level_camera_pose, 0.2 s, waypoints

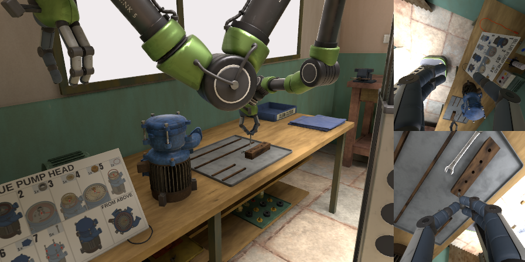R 243 448 1326, 7 100 0, 100 -7 -3, 0, tips 0 -7 145, 12 8 147, -12 11 146. L -244 54 529, 0 100 1, -84 0 54, 50, tips 0 34 145, 12 -33 147, -12 -33 146. Base. Camera 592, -1 31 95, 100 4 0
R561612581507600500600493497000t500500500i500500500m500500500 L439514382500600501416500554050t500500500i500500500m500500500 B500500500

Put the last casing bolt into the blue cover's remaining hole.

R555604575507600500600493499000t500509496i500492497m500491497
